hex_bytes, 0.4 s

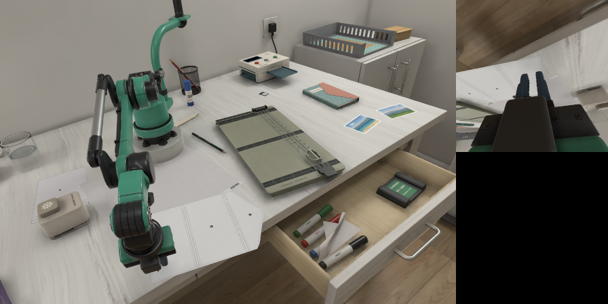R -164 432 301, -11 94 31, -96 -2 -29, 12. Camera 1230, -5 58 82, 100 9 0

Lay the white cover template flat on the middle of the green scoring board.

78658175754F9467B58C3
